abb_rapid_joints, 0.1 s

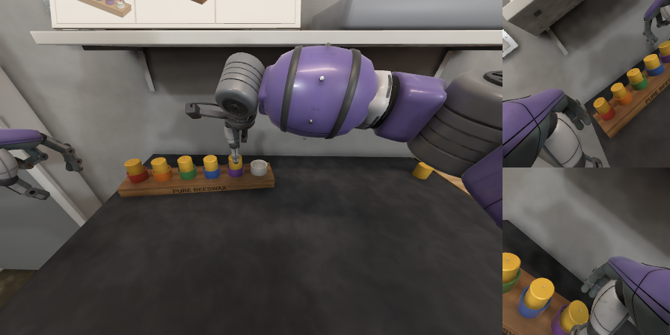R joints 139 16 -90 90 -119 77 -109, 631 46 104, 10 2 -99, 99 11 10, 52, tips 15 13 124, 24 80 125, 6 80 125, -10 40 66. L joints 145 98 -86 125 82 -64 24, 475 374 132, 20 -2 -98, -97 9 -20, 52, tips 15 -13 124, 24 -80 125, 6 -80 126, -10 -40 66. Torso joints 237. Base. Head 0 35. Camera 223 0 335, 82 0 -57, 0 -100 0
T_ROB_R: MoveAbsJ [139.4,16.2,-90.4,89.6,-118.8,76.8,-108.9], vmax, fine, tool0;
T_ROB_R: g_MoveTo 51.8;
T_ROB_R: Set_thumb [14.5,13.4,124.4];
T_ROB_R: Set_index [23.9,80.1,125.4];
T_ROB_R: Set_middle [6.4,80.4,125.4];
T_ROB_R: Set_ring [-9.8,40.1,65.9];
T_ROB_L: MoveAbsJ [145.2,98.2,-85.6,124.9,81.7,-64.0,24.1], vmax, fine, tool0;
T_ROB_L: g_MoveTo 51.9;
T_ROB_L: Set_thumb [14.6,-13.2,124.4];
T_ROB_L: Set_index [23.7,-79.8,125.1];
T_ROB_L: Set_middle [6.4,-80.4,125.5];
T_ROB_L: Set_ring [-9.8,-40.2,65.6];
Set_torso [236.7];
Set_base [0.0,0.0,0.0];
Set_head [0.1,35.0];

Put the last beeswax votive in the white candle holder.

T_ROB_R: MoveAbsJ [140.2,16.0,-89.8,89.1,-117.9,77.3,-109.7], vmax, fine, tool0;
T_ROB_R: g_MoveTo 51.7;
T_ROB_R: Set_thumb [14.6,13.4,124.4];
T_ROB_R: Set_index [23.8,79.8,125.4];
T_ROB_R: Set_middle [6.3,80.1,125.3];
T_ROB_R: Set_ring [-9.8,40.1,66.0];
T_ROB_L: g_MoveTo 51.7;
T_ROB_L: Set_index [23.7,-79.2,125.2];
T_ROB_L: Set_ring [-9.8,-40.4,64.9];
Set_base [0.0,-0.2,0.0];
